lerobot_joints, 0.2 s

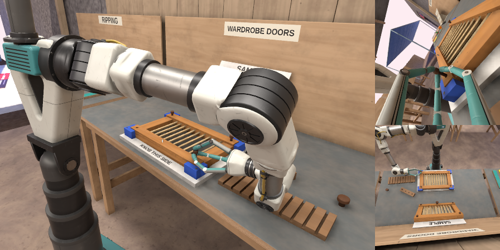R joints 67 95 -122 98 0 74 -148, 312 -325 90, 15 97 -17, -3 -16 -99, 12, tips 0 -14 201, 10 6 201, -10 6 201. Torso joints 315. Base. Camera -345 -696 549, 77 48 -42, 53 -85 0
{"j1.pos": 67.2, "j2.pos": 95.3, "j3.pos": -122.0, "j4.pos": 97.7, "j5.pos": -0.4, "j6.pos": 73.6, "j7.pos": -147.9, "grip.pos": 7, "thumb_x.pos": 0.0, "thumb_y.pos": -14.3, "thumb_z.pos": 200.8, "index_x.pos": 9.9, "index_y.pos": 6.0, "index_z.pos": 200.7, "middle_x.pos": -10.1, "middle_y.pos": 6.1, "middle_z.pos": 200.8, "t1.pos": 315.5, "forward.pos": 0.0, "left.pos": 0.0, "turn_left.pos": 0.0}

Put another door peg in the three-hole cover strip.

{"j1.pos": 66.5, "j2.pos": 94.0, "j3.pos": -122.7, "j4.pos": 96.8, "j5.pos": 0.5, "j6.pos": 73.4, "j7.pos": -149.4, "grip.pos": 0, "thumb_x.pos": 0.0, "thumb_y.pos": -8.2, "thumb_z.pos": 199.2, "index_x.pos": 5.0, "index_y.pos": 1.9, "index_z.pos": 198.8, "middle_x.pos": -5.2, "middle_y.pos": 1.5, "middle_z.pos": 198.8, "t1.pos": 315.5, "forward.pos": -0.1, "left.pos": 0.0, "turn_left.pos": 0.0}
